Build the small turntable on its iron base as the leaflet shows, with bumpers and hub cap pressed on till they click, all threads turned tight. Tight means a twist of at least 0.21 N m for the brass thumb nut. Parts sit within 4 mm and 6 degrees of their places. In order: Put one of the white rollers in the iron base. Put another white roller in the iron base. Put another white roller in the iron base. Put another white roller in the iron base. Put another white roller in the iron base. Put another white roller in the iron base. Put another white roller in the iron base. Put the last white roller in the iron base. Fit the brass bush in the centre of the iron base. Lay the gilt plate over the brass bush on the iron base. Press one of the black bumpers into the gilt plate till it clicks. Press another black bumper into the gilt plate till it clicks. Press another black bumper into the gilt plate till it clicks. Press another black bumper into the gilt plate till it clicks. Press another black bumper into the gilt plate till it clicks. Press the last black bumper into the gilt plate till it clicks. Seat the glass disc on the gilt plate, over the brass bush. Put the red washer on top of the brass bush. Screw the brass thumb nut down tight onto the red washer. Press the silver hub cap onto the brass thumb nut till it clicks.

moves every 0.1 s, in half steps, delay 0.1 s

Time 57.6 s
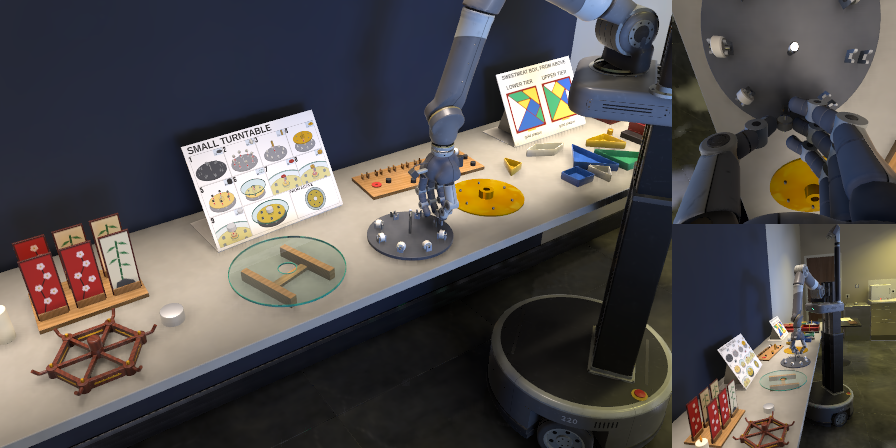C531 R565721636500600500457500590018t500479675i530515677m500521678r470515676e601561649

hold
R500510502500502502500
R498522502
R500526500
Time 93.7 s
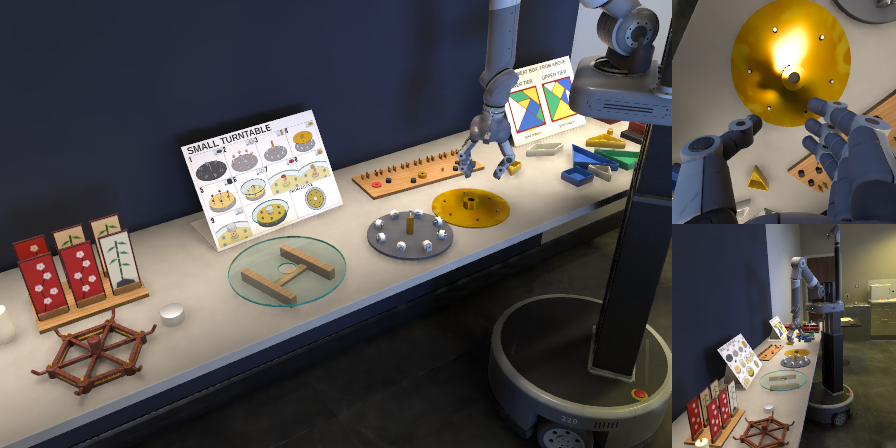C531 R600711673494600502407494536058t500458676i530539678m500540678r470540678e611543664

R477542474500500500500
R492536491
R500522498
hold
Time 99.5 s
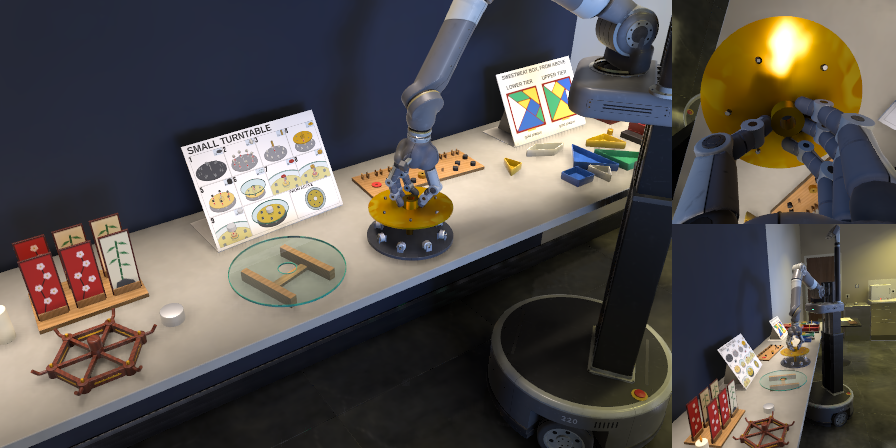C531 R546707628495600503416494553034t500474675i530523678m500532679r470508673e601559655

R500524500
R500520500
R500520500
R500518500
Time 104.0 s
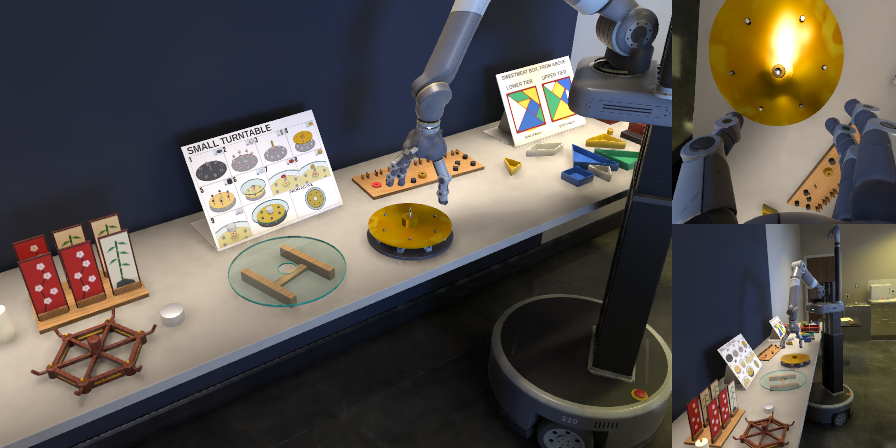C531 R553705641496600504425494566130t500423680i530600673m500577682r470601673e605553659

Rt500487496i500514489r500515489
Rt500492497i500508494m500503499r500507494
Rt500496498i500505496
R507500513500494500500t500507499i500503498m500492500
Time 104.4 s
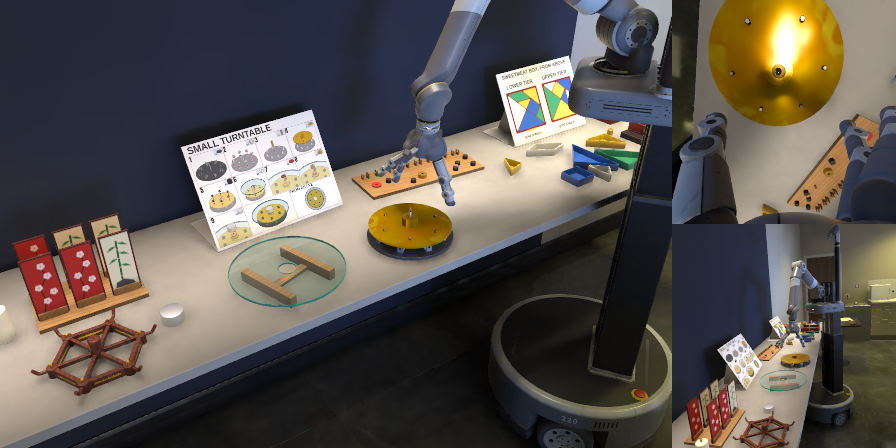C531 R553705641496600504425494566152t500408676i530624658m500590678r470623659e605553659

R519502533500484500500t500511500m500488500
R534502559500470500500t500511500m500489500
R549502584500456500500t500510499m500489499r500504496
R556502599500448500500t500508499m500489499
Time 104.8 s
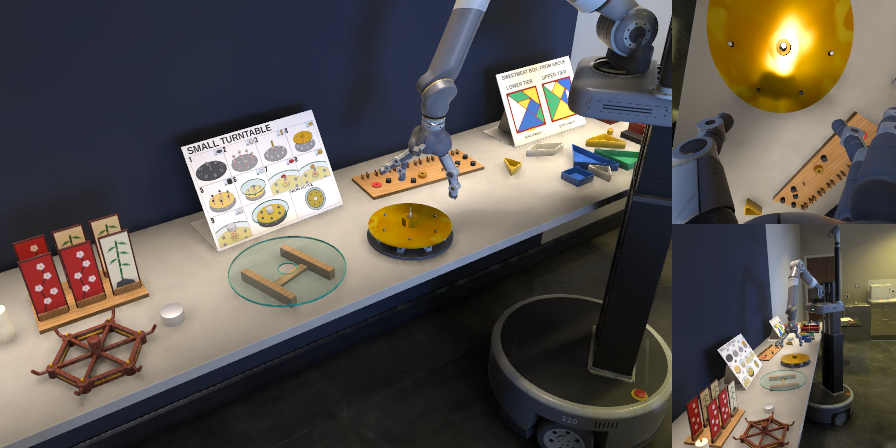C531 R558706650495600503415494552135t500419677i530625657m500577678r470620661e606551664

R559504604500446500500t500507500m500489500
R561506604500446498500t500506500m500488500
R561504604500446498500t500507500m500487500e526490601
R560504606500444498500t500508500m500488500e530492602
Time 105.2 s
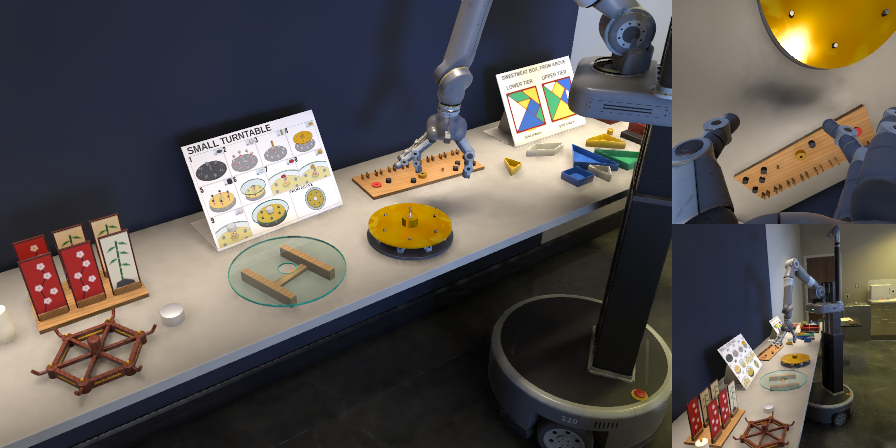C531 R571707673494600501401494512112t500427676i530625657m500563678r470620661e610546681

R560504606500446498500t500508499m500488500e535496597
R559504604502446498500t500509500m500488497e542498598
R562504606502446498500t500509499m500488492
R562506606500446498500t500510500m500487486
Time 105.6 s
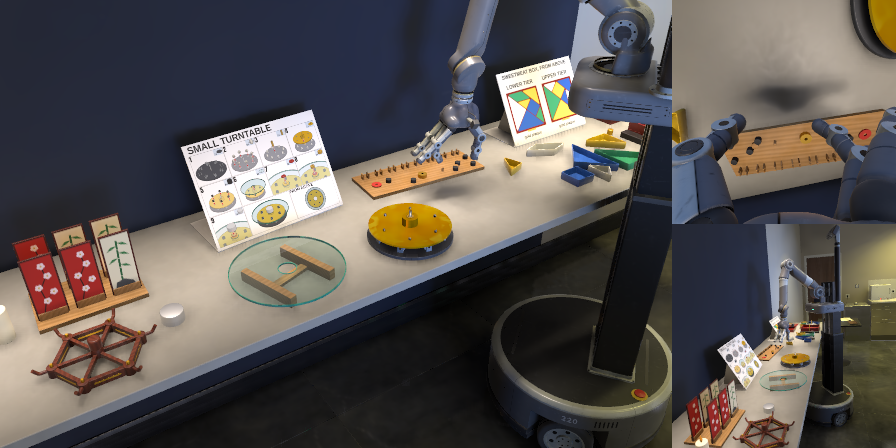C531 R585707696495600499405495469087t500437676i530625657m500547676r470620661e618545702

R561510604500446498500t500510500m500488486
R557514601502448500500t500510500m500489490
R554522595502450500500t500510497m500490496
R544532579502458500500t500512490m500492498
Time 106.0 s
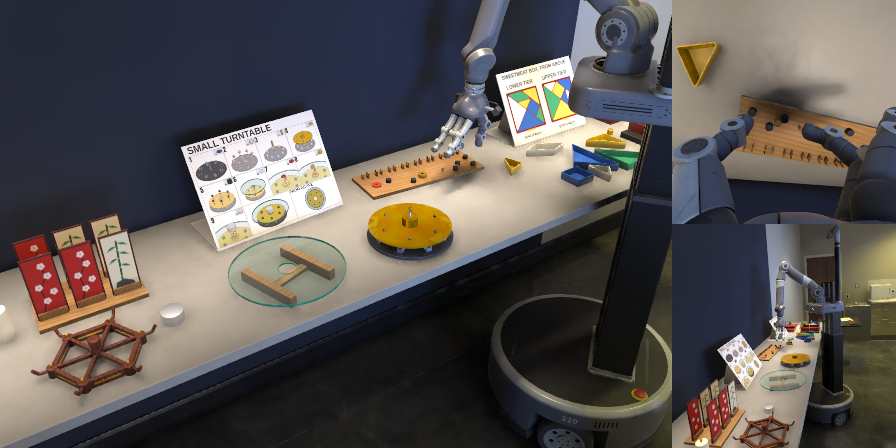C531 R598710718496600497426495433060t500447676i530625657m500531661r470620661e632547724

R534542559500470500500t500512486m500495500
R519544535500482498500t500512485
R507538517502492500500t500511490m500499500
R501526504t500508495
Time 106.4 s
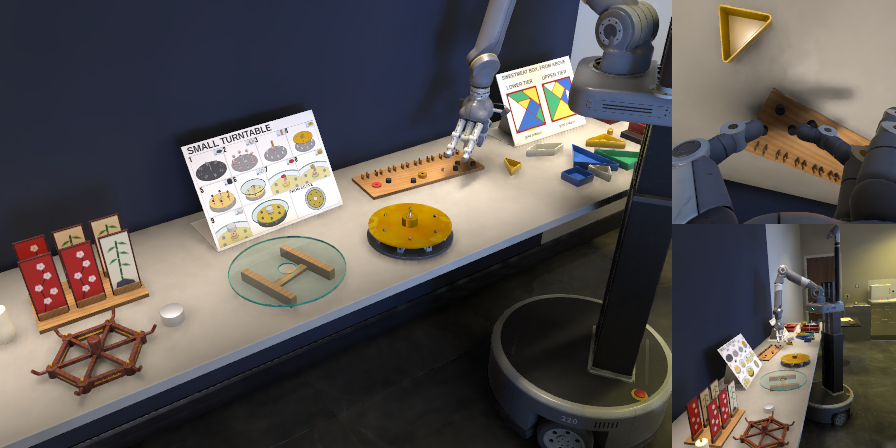C531 R605719730497600496441495419038t500464661i530625657m500525660r470620661e638555737

R500510500t500506499
Rt500505501
R500500500t500504501r500503497
hold
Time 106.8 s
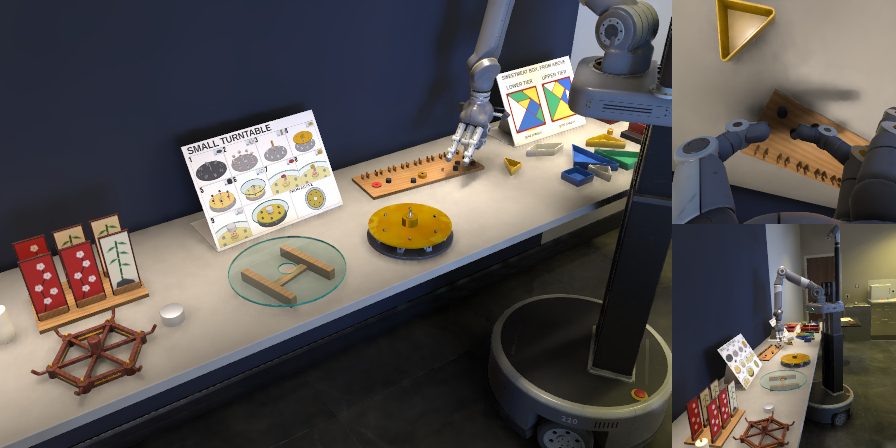C531 R605721730497600497441496419030t500471658i530625657m500525660r470620661e634557736

Rr500503497
Rr500503497
R502502500r500503497
R502518500500500498500r500503497
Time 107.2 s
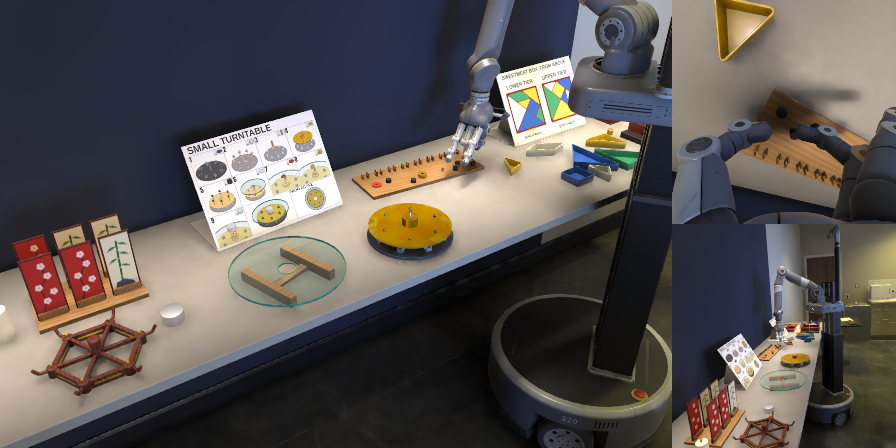C531 R605722730497600497441496419029t500473658i530625657m500525660r470617663e634557735

R500538498r500504496
R500544500
R498540500r500506495
R500528500
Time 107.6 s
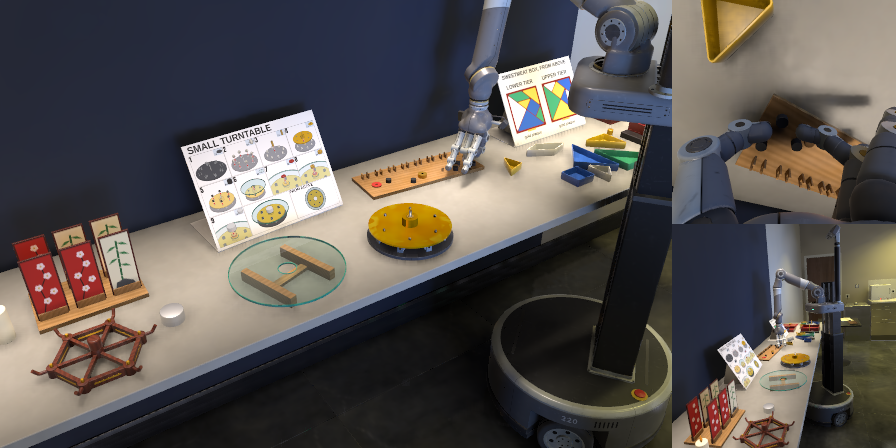C531 R605729730498600497441496419028t500473658i530625657m500525660r470615665e628563735

R500518500
Rr500505496
Rr500505496
Rr500505496
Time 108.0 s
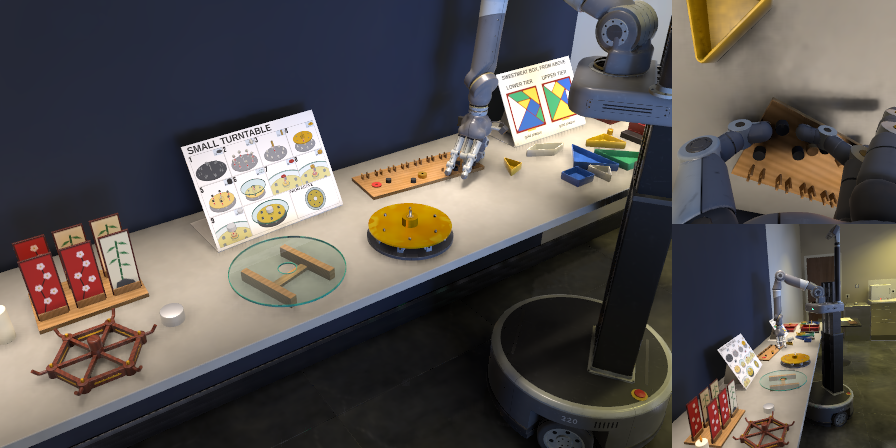C531 R605733730498600497441496419028t500473658i530625657m500525660r470619662e623566732

Rr500504496
Rt500504500m500496500
Rt500505500m500495500
Rm500495500
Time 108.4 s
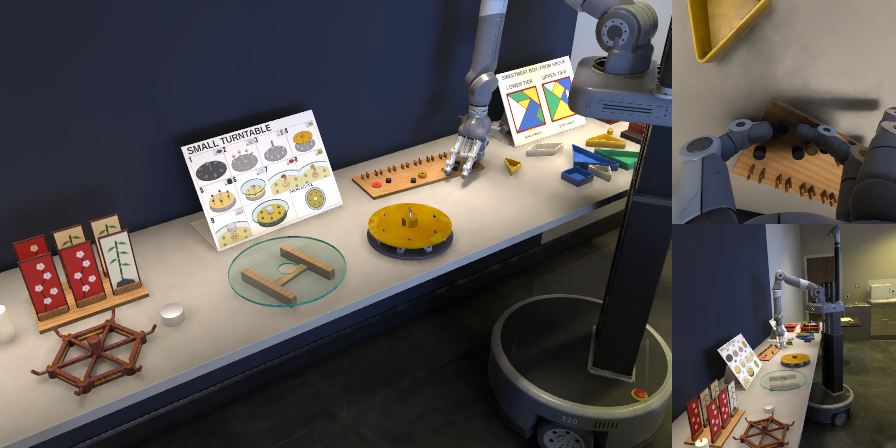C531 R605733730498600497441496419025t500475658i530625657m500523660r470624658e623566732

Rt500504500m500495500
Rm500495500
Rt500503500m500495500
Rt500504500m500495500
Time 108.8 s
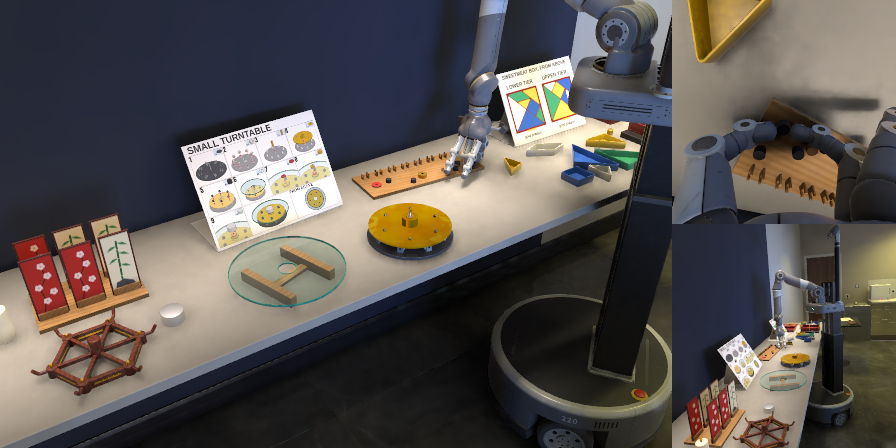C531 R605733730498600497441496419015t500479658i530625657m500517660r470624657e623566732

Rt500499499m500499499
Rt500506496i500498502m500489494r500497503
Rt500513492i500494505m500479486r500493506
R500498500t500517490i500491508m500475483r500493506
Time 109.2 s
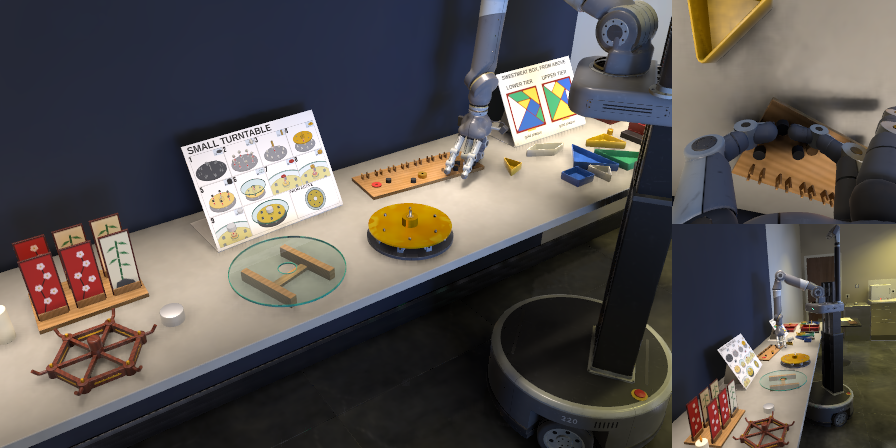C531 R605733730498600497441496419010t500480658i530624658m500514659r470623658e623566732

R500478500t500514492i500492507m500478487r500492506
R500450498t500516491i500492506m500476486r500492506
R493420487t500517490i500493505m500475485r500492506
R486404470500502498500t500519489m500474483r500492505
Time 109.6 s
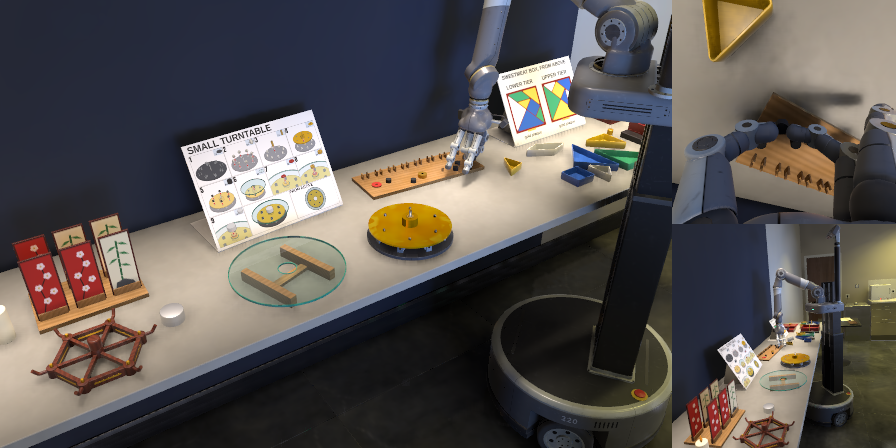C531 R605725729498600497441496419009t500481658i530612667m500513659r470613666e628561734

R473408444500506498500t500519488m500473482r500492505e547438482
R460426420498508500500i500502499m500472481r500492505e515450462
R451452406498508500500t500519487m500472480r500492505
R447474394498508498500
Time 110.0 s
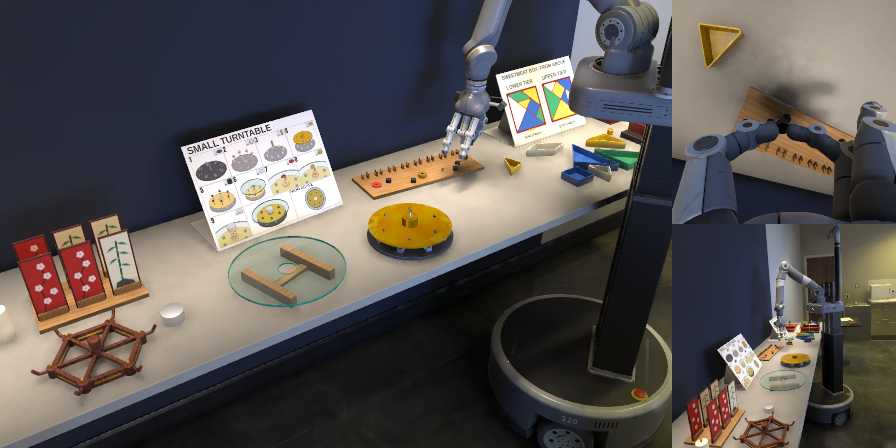C531 R598707716497600497438496422008t500481658i530607671m500513660r470604672e637547729

R443490389500508498500
R446498392500508500500i500499500
R446500390498508500500
R446500390498510500500i500498501e450512445
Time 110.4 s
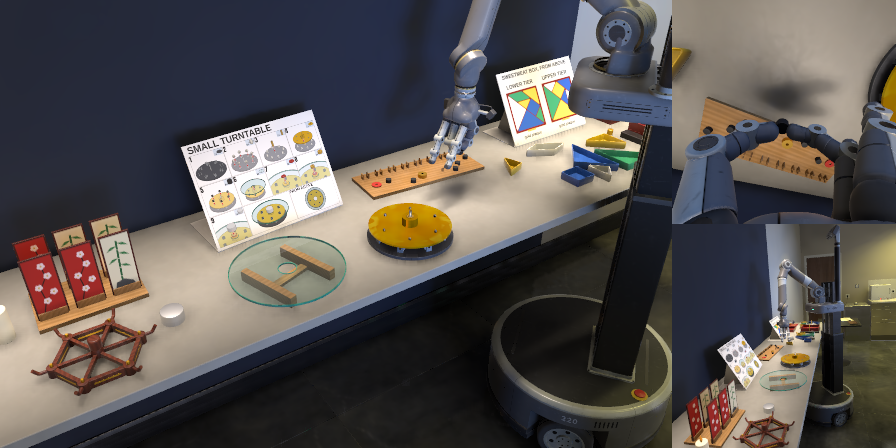C531 R585704692498600497433497426008t500481658i530608670m500513660r470599675e625545714

R444500393500510500500i500494503e452514442
R444498393500508500500e453516440
R446500392500508502500i500494503e457518439
R446500390498508502500i500494503e459522439
